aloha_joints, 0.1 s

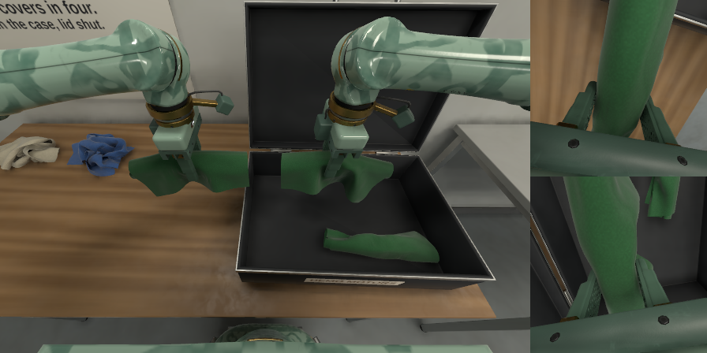R joints 109 37 -94 111 131 -107 18, 453 -135 196, 0 1 -100, -100 0 0, 40. L joints 105 39 -90 112 132 -112 20, 451 152 193, -1 0 -100, -100 -1 1, 49. Torso joints 288. Base. Head 0 52. Camera 163 1 517, 62 0 -78, 0 -100 0
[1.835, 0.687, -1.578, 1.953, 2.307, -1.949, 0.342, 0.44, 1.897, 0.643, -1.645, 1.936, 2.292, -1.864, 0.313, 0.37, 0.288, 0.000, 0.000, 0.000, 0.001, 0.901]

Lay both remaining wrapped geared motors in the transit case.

[1.840, 0.688, -1.577, 1.957, 2.312, -1.951, 0.345, 0.39, 1.901, 0.645, -1.645, 1.940, 2.297, -1.865, 0.315, 0.31, 0.289, -0.001, -0.008, 0.000, 0.001, 0.900]
